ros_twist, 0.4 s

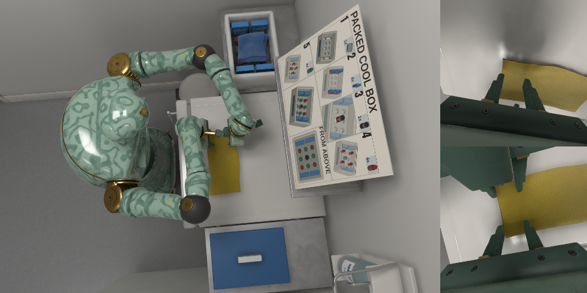R 447 -17 55, 34 1 -94, 4 -100 1, 38. L 525 -15 55, -18 0 -98, 4 -100 -1, 38. Base. Camera 470 -306 1277, 1 21 -98, 100 -5 0

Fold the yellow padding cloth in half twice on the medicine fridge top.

right_twist: {linear: {x: 0.002, y: 0.000, z: -0.024}, angular: {x: 0.00, y: -0.01, z: 0.00}}
right_gripper: {position: 0.038}
left_twist: {linear: {x: -0.003, y: -0.001, z: -0.024}, angular: {x: 0.00, y: 0.00, z: 0.00}}
left_gripper: {position: 0.038}
cmd_vel: {linear: {x: 0.000, y: 0.000}, angular: {z: 0.000}}
